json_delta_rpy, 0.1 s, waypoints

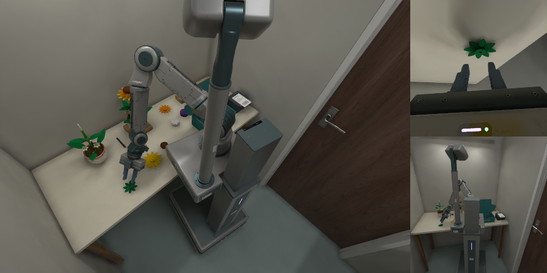R 160 428 61, -36 50 -79, -81 -58 0, 34. Base. Camera -379 415 1019, 48 -38 -79, -54 -84 8

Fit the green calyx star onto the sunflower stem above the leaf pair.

{"arm": {"position": {"x": -6.3, "y": 3.9, "z": -17.0}, "rotation": {"roll": -0.4, "pitch": -0.4, "yaw": 1.6}}}
